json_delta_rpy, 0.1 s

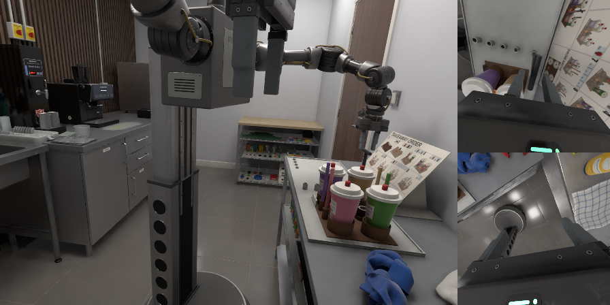R 371 -513 461, 0 0 -100, 0 -100 0, 110. L 607 357 229, -1 -1 -100, 97 25 -1, 36. Base. Camera 462 -822 463, -37 89 -27, 92 39 5

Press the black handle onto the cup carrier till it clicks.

{"left": {"position": {"x": 0.3, "y": 0.3, "z": -10.3}}}
